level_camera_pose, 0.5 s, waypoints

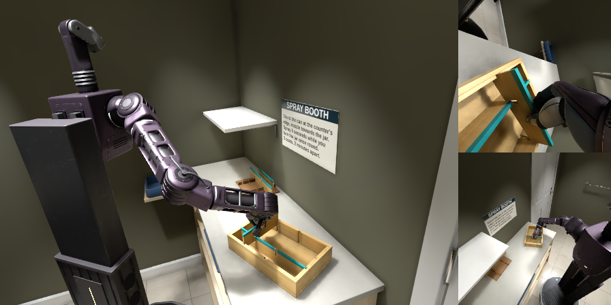R 62 568 757, 34 89 31, -67 0 74, 1, tips 12 33 105, 20 47 105, 5 46 106, -9 36 47, -19 36 43. Base. Camera 1510, -3 34 94, 100 9 0
R515642439534589531433500574001t500500500i500500500m500500500r500500500l500500500 B500500500

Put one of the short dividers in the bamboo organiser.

R516650439534588532433499574000t501516494i498492497m500492496
